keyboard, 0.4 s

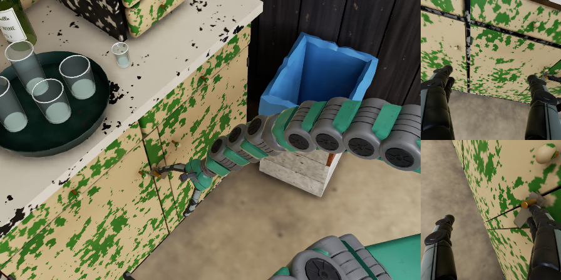R -164 1308 716, -68 73 -6, -44 -34 83, 126, tips 0 -75 146, 12 74 147, -12 74 147. L -284 1118 325, -69 38 61, 59 -17 79, 126, tips 0 75 145, 12 -74 147, -12 -74 147. Camera 1854, -4 82 57, 100 5 0

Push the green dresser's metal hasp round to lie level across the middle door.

R> a21 f24 s25
